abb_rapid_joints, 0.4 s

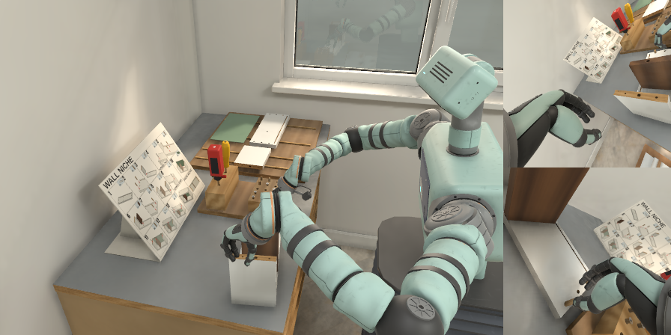R joints 53 46 -54 107 60 -77 65, 516 -109 54, 0 1 -100, 91 41 0, 20, tips 12 23 105, 20 55 106, 6 56 105. L joints 64 90 -43 115 105 -73 46, 497 296 265, 0 0 -100, -94 34 0, 20, tips 12 -23 104, 20 -55 105, 6 -56 106. Torso joints 242. Base. Camera 295 938 912, 22 -82 -52, -97 -25 -2
T_ROB_R: MoveAbsJ [52.6,46.5,-53.6,107.0,60.2,-76.6,65.4], vmax, fine, tool0;
T_ROB_R: g_MoveTo 20.1;
T_ROB_R: Set_thumb [12.0,22.8,104.9];
T_ROB_R: Set_index [20.4,55.3,105.6];
T_ROB_R: Set_middle [5.7,55.8,104.9];
T_ROB_L: MoveAbsJ [64.2,89.5,-43.5,114.9,105.4,-73.2,46.5], vmax, fine, tool0;
T_ROB_L: g_MoveTo 20.4;
T_ROB_L: Set_thumb [12.4,-22.5,104.4];
T_ROB_L: Set_index [19.6,-55.4,105.2];
T_ROB_L: Set_middle [5.6,-55.5,105.6];
Set_torso [242.3];
Set_base [0.0,0.0,0.0];

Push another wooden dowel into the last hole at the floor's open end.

T_ROB_R: MoveAbsJ [51.4,45.5,-54.2,105.4,58.0,-74.7,64.3], vmax, fine, tool0;
T_ROB_R: g_MoveTo 20.2;
T_ROB_R: Set_thumb [13.1,22.8,104.0];
T_ROB_R: Set_index [20.4,55.4,105.6];
T_ROB_R: Set_middle [5.7,55.9,104.9];
T_ROB_L: MoveAbsJ [64.4,89.1,-43.6,114.5,105.4,-73.4,46.4], vmax, fine, tool0;
T_ROB_L: g_MoveTo 20.7;
T_ROB_L: Set_thumb [12.6,-22.8,104.3];
T_ROB_L: Set_index [19.6,-55.5,105.2];
T_ROB_L: Set_middle [5.6,-55.4,105.9];
Set_base [0.1,-0.1,0.0];
